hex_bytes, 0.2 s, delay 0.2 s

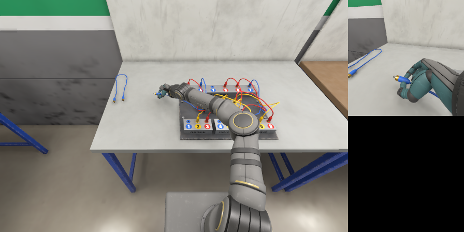R -87 602 661, -69 72 6, 9 0 100, 4, tips 14 26 90, 15 47 92, 5 37 55. Base. Head 0 50. Camera 651, 0 77 64, 100 0 0

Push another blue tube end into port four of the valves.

8C87B261F82F6F57D9FFF800800800800800800800800800800800800800800
